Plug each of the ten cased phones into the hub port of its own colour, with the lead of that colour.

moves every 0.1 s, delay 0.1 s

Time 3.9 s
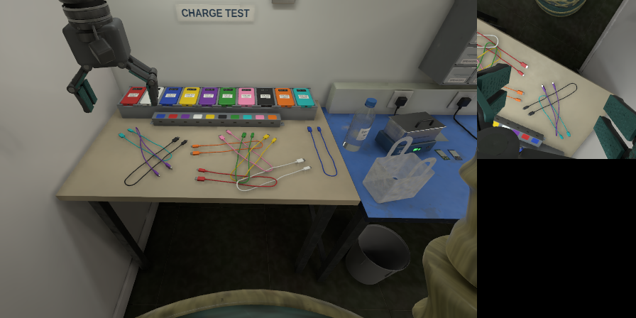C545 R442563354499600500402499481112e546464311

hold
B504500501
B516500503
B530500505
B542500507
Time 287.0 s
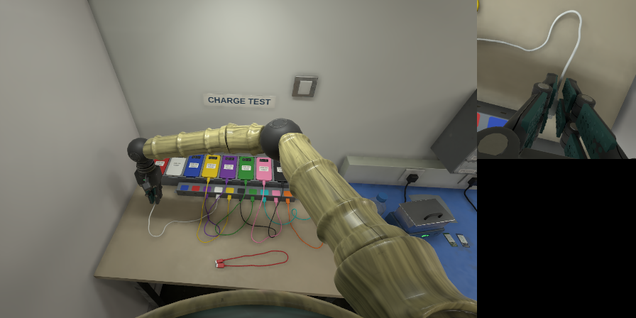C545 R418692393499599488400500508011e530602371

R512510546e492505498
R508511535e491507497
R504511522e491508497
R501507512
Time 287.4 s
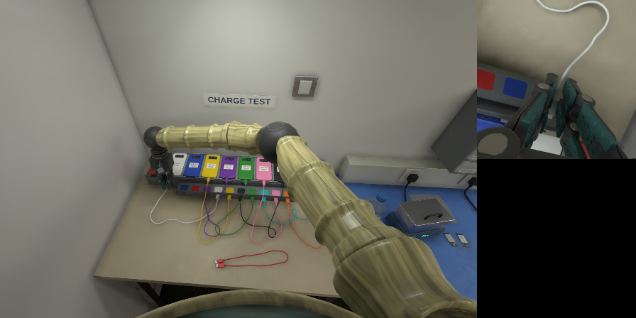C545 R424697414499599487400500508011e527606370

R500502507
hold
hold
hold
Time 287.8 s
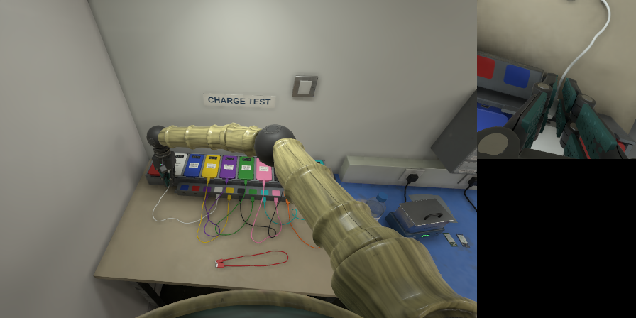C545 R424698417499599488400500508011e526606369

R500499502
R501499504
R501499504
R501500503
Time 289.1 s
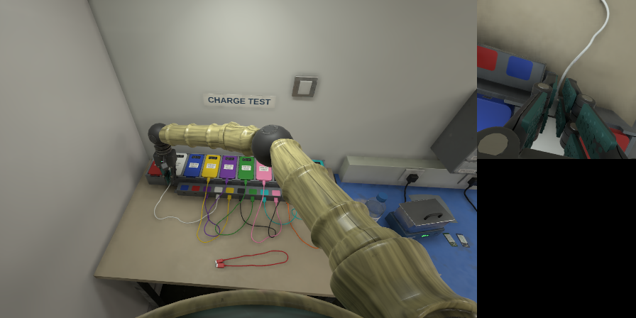C545 R425698420499599488400500508011e524606369

R500500505
hold
R500500503
R500500501501500500515
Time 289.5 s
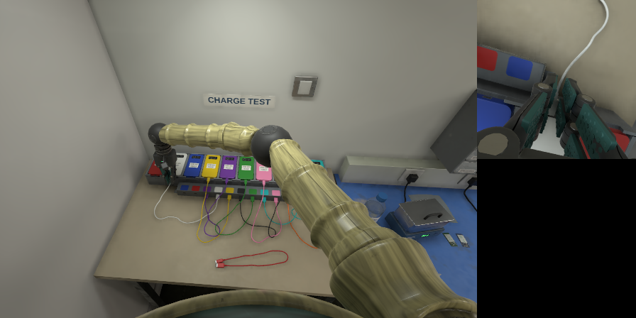C545 R425698421499599487400500508011e524606369

hold
R500500500
R499500499
hold
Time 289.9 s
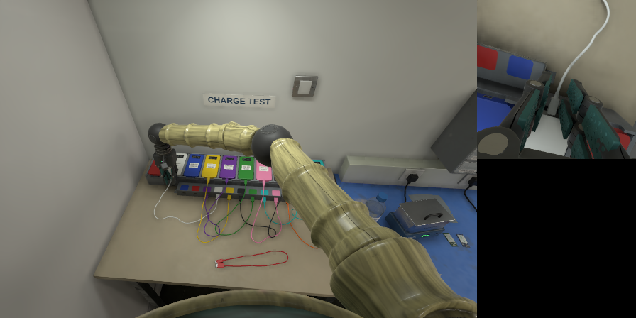C545 R425698420499599488400500509024e524606369

hold
R500490499
R501480497e510491504
R509473488500498500500e525486507
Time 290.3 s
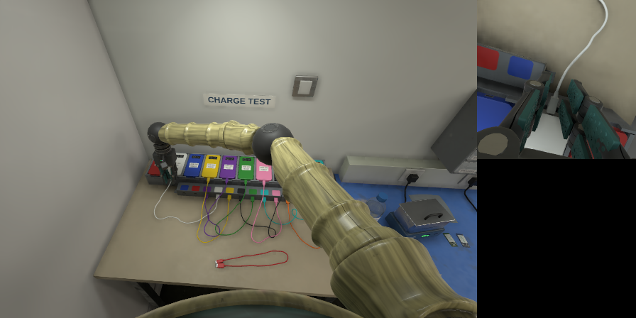C545 R425695420499599488400500508025e525605369

R519475475500495500534e537484510
R527486465500490500500e544487509
R532499458499485500500e543493507
R533506454498480500500e542497504
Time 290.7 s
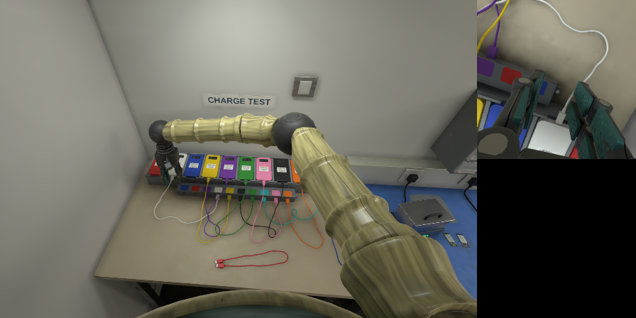C545 R435687406500599489400500494061e544598374

R533506454498477500500e539498502
R534506454499475499500e534496501
R534506454499473499500e532497500
R534506454499471499500e530498499
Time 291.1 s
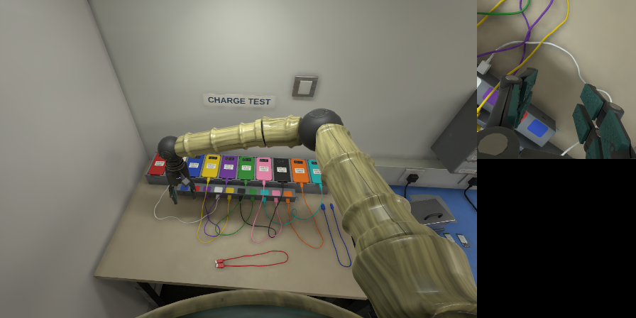C545 R448689388504599490407500463060e556597374

R534506454498471499500e527496499
R533506454498470500500e527496498
R533507454499470500500e524495498
R534506454499472499500e522497497
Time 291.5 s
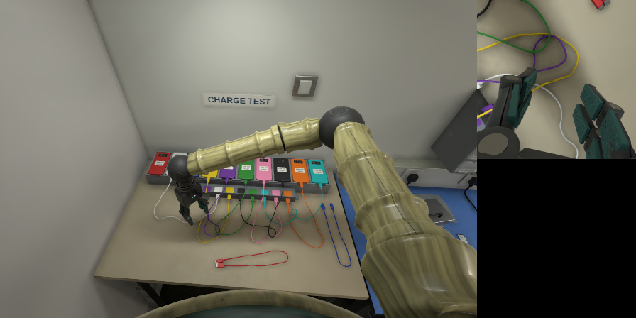C545 R464692366508599493436500423060e571594373

R534506454499473499500e521497497
R533507455499474499500e519498497
R533509455499476499500e517499497
R531511457499479499500e515502497
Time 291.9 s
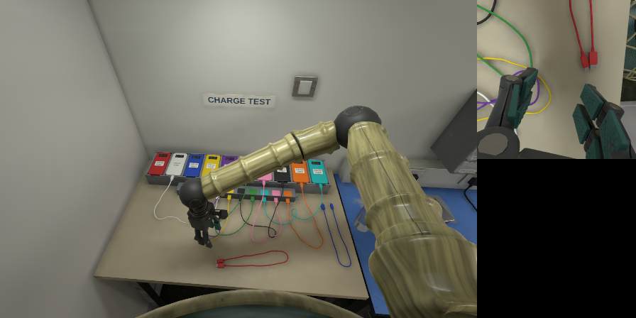C545 R476695349511599496466500406060e578593372

R529513461499483499500e513504497
R522513469499489500500e511506497
R514510479499494500500e507505498
R507506489e503504499
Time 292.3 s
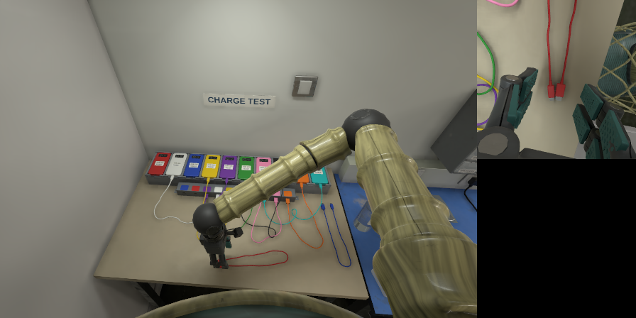C545 R488700333511599499488500401060e585595371

Re501501500
R500500500
hold
hold
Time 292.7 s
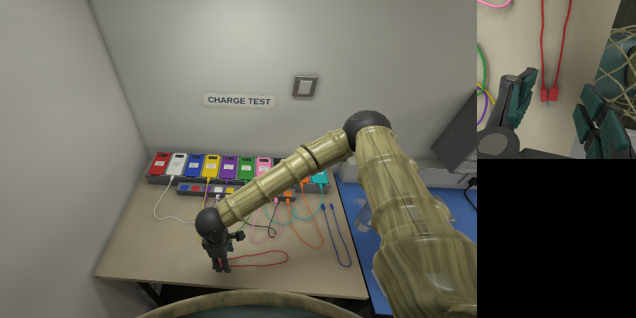C545 R488701332512599498488499401060e585596371

hold
R510506498500495500474
R521512495500491500500e515501496
R525515494500494500500e519505494
R522516494e517507494
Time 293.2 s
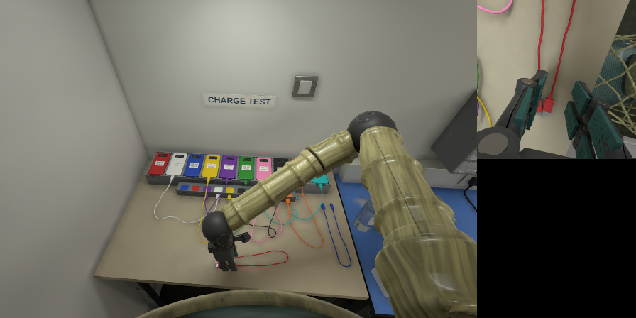C545 R494704331512599499496499400033e588596370

R515516495e512509495
R508515497e506511496
R504513500
R501510502
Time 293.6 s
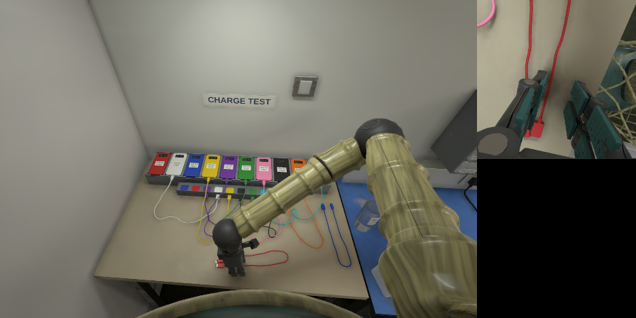C545 R500712329512599499497499400034e594601367

R497506507
R494502511
R492501513
R491501512
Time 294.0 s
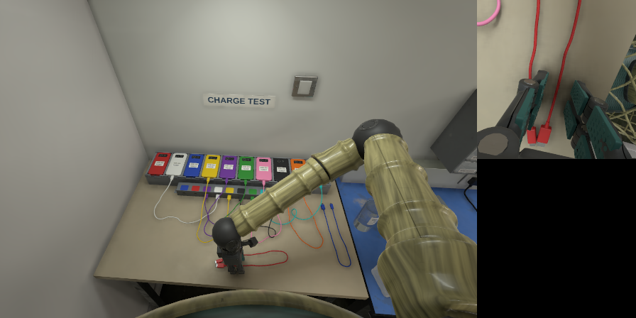C545 R499713333512599499497500400034e592600368

R492501504e494503501
R493501496
R493501492500499500500
R492501491
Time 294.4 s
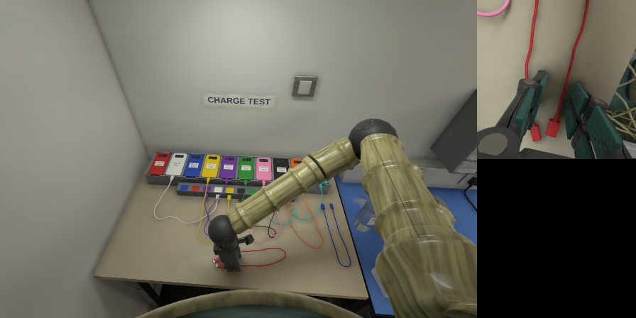C545 R496713334512599499496500400034e590601368

hold
hold
hold
R498500499500500500490
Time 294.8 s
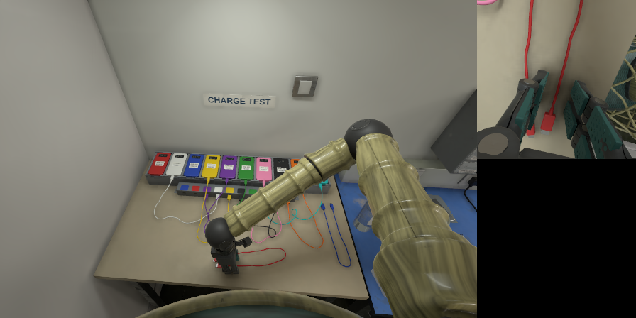C545 R494713332512599500497500400034e587601369

R496500499
R492500499500499500500
R489499500
R488500500e489503502
